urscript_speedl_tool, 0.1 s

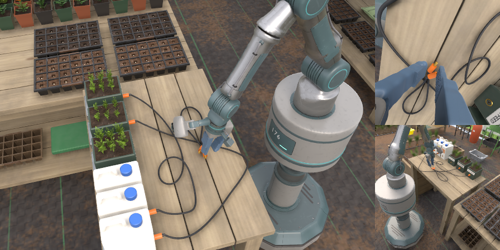R 68 1053 787, -18 98 4, -91 -15 -39, 24. Base. Camera 1973, 0 76 65, 100 0 0

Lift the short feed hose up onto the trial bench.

speedl(in_tool([-0.021, 0.001, -0.011, 0.05, 0.26, -1.20]), a=5)
rq_move(186)
set_base([0.000, 0.000, 0.00])
